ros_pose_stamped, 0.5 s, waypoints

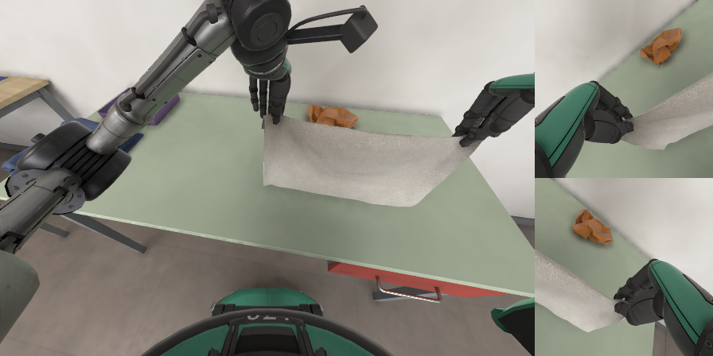R 396 -367 1071, 4 0 -100, 98 -17 4, 0, tips 14 36 124, 22 50 126, 2 50 126, -12 47 122, -28 49 109. L 460 -19 1073, 4 0 -100, -98 17 -4, 0, tips 16 -40 125, 21 -55 126, 3 -50 126, -13 -47 122, -28 -49 109. Base. Head 0 46. Camera 133 0 1288, 60 0 -80, 0 -100 0
right_pose: {position: {x: 0.3962, y: -0.3670, z: 1.0715}, orientation: {x: 0.764, y: 0.644, z: 0.014, w: 0.013}}
right_gripper: {position: 0.0000}
right_thumb: {thumb_x: 0.0137, thumb_y: 0.0362, thumb_z: 0.1244}
right_index: {index_x: 0.0216, index_y: 0.0499, index_z: 0.1255}
right_middle: {middle_x: 0.0018, middle_y: 0.0500, middle_z: 0.1259}
right_ring: {ring_x: -0.0124, ring_y: 0.0470, ring_z: 0.1220}
right_little: {little_x: -0.0276, little_y: 0.0486, little_z: 0.1093}
left_pose: {position: {x: 0.4600, y: -0.0187, z: 1.0726}, orientation: {x: -0.644, y: 0.764, z: -0.015, w: 0.016}}
left_gripper: {position: 0.0000}
left_thumb: {thumb_x: 0.0158, thumb_y: -0.0397, thumb_z: 0.1248}
left_index: {index_x: 0.0211, index_y: -0.0545, index_z: 0.1265}
left_middle: {middle_x: 0.0033, middle_y: -0.0498, middle_z: 0.1259}
left_ring: {ring_x: -0.0128, ring_y: -0.0465, ring_z: 0.1219}
left_little: {little_x: -0.0279, little_y: -0.0491, little_z: 0.1093}
base: {forward: 0.0000, left: 0.0000, turn_left: 0.000}
head: {pan: 0.000, tilt: 0.798}

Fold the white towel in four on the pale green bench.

right_pose: {position: {x: 0.4067, y: -0.3687, z: 1.0608}, orientation: {x: 0.764, y: 0.644, z: 0.032, w: 0.034}}
right_thumb: {thumb_x: 0.0218, thumb_y: 0.0809, thumb_z: 0.0985}
right_index: {index_x: 0.0175, index_y: 0.0238, index_z: 0.1119}
right_middle: {middle_x: 0.0055, middle_y: 0.0366, middle_z: 0.1184}
right_ring: {ring_x: -0.0124, ring_y: 0.0473, ring_z: 0.1220}
right_little: {little_x: -0.0275, little_y: 0.0486, little_z: 0.1093}
left_pose: {position: {x: 0.4701, y: -0.0202, z: 1.0612}, orientation: {x: -0.644, y: 0.764, z: -0.034, w: 0.032}}
left_gripper: {position: 0.0001}
left_thumb: {thumb_x: 0.0214, thumb_y: -0.0839, thumb_z: 0.0974}
left_index: {index_x: 0.0189, index_y: -0.0271, index_z: 0.1123}
left_middle: {middle_x: 0.0052, middle_y: -0.0361, middle_z: 0.1177}
left_little: {little_x: -0.0275, little_y: -0.0494, little_z: 0.1093}
